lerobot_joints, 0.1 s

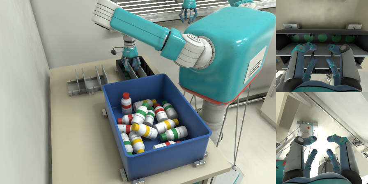R joints 79 73 -51 120 -74 103 15, 381 -275 219, -2 -2 -100, -62 -79 3, 42, tips 0 -28 123, 27 0 123, 0 28 123, -28 0 123. L joints 108 53 -112 111 -76 57 86, 426 183 72, -1 -1 -100, 96 28 -1, 42, tips 0 28 123, 28 0 122, 0 -28 123, -28 0 123. Torso joints 389. Base. Camera -313 923 693, 54 -58 -60, -74 -68 -1
{"right_j1.pos": 79.0, "right_j2.pos": 72.9, "right_j3.pos": -51.1, "right_j4.pos": 119.6, "right_j5.pos": -74.3, "right_j6.pos": 103.4, "right_j7.pos": 14.8, "right_grip.pos": 34, "right_thumb_x.pos": 0.0, "right_thumb_y.pos": -27.9, "right_thumb_z.pos": 123.1, "right_index_x.pos": 27.4, "right_index_y.pos": 0.0, "right_index_z.pos": 122.9, "right_middle_x.pos": 0.0, "right_middle_y.pos": 27.8, "right_middle_z.pos": 122.8, "right_ring_x.pos": -27.8, "right_ring_y.pos": 0.0, "right_ring_z.pos": 122.9, "left_j1.pos": 107.9, "left_j2.pos": 52.8, "left_j3.pos": -111.9, "left_j4.pos": 110.6, "left_j5.pos": -75.8, "left_j6.pos": 57.3, "left_j7.pos": 85.6, "left_grip.pos": 33, "left_thumb_x.pos": 0.0, "left_thumb_y.pos": 27.7, "left_thumb_z.pos": 123.2, "left_index_x.pos": 27.7, "left_index_y.pos": 0.0, "left_index_z.pos": 122.5, "left_middle_x.pos": 0.0, "left_middle_y.pos": -27.7, "left_middle_z.pos": 122.8, "left_ring_x.pos": -27.8, "left_ring_y.pos": 0.0, "left_ring_z.pos": 122.7, "t1.pos": 388.5, "forward.pos": 0.0, "left.pos": 0.0, "turn_left.pos": 0.0}

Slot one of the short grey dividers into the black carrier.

{"right_j1.pos": 79.0, "right_j2.pos": 72.9, "right_j3.pos": -51.1, "right_j4.pos": 119.6, "right_j5.pos": -74.3, "right_j6.pos": 103.4, "right_j7.pos": 14.8, "right_grip.pos": 33, "right_thumb_x.pos": 0.0, "right_thumb_y.pos": -28.1, "right_thumb_z.pos": 123.1, "right_index_x.pos": 27.5, "right_index_y.pos": 0.0, "right_index_z.pos": 122.9, "right_middle_x.pos": 0.0, "right_middle_y.pos": 27.6, "right_middle_z.pos": 122.7, "right_ring_x.pos": -28.2, "right_ring_y.pos": 0.0, "right_ring_z.pos": 122.8, "left_j1.pos": 108.1, "left_j2.pos": 53.1, "left_j3.pos": -111.8, "left_j4.pos": 110.7, "left_j5.pos": -75.5, "left_j6.pos": 57.6, "left_j7.pos": 85.4, "left_grip.pos": 34, "left_thumb_x.pos": 0.0, "left_thumb_y.pos": 28.1, "left_thumb_z.pos": 123.0, "left_index_x.pos": 27.7, "left_index_y.pos": 0.0, "left_index_z.pos": 123.5, "left_middle_x.pos": 0.0, "left_middle_y.pos": -28.2, "left_middle_z.pos": 122.8, "left_ring_x.pos": -28.2, "left_ring_y.pos": 0.0, "left_ring_z.pos": 122.6, "t1.pos": 388.5, "forward.pos": 0.0, "left.pos": 0.0, "turn_left.pos": 0.0}
